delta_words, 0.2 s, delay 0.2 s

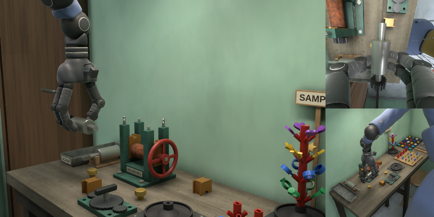R -229 187 955, 0 100 1, -74 1 -68, 33, tips 0 -28 176, 15 27 177, -15 27 177. Camera 1172, 0 15 99, 100 1 0

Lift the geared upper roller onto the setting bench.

R left 66 down 54 near 8 tipleft 1 close 15t500532486i500475491m500475491
